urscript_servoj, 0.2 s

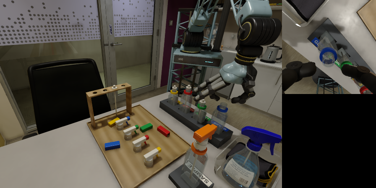R joints -15 37 2 94 -3 57 100, 707 186 203, -13 -6 -99, 15 -99 4, 46, tips 0 -36 158, 30 123 159, 0 34 160, -30 122 159. Torso joints 487. Base. Camera 1329 19 508, -84 -29 -47, -33 94 2
servoj([-0.2641, 0.6510, 0.0328, 1.6398, -0.0453, 0.9920, 1.7426])
rq_move(178)
set_thumb([0.000, -0.036, 0.158])
set_index([0.030, 0.123, 0.159])
set_middle([0.000, 0.034, 0.160])
set_ring([-0.030, 0.122, 0.159])
set_torso([0.487])
set_base([0.000, 0.000, 0.0000])

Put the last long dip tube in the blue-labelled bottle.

servoj([-0.2647, 0.6513, 0.0329, 1.6394, -0.0449, 0.9943, 1.7428])
rq_move(177)
set_index([0.030, 0.124, 0.157])
set_ring([-0.030, 0.124, 0.157])
set_base([0.000, 0.000, 0.0003])
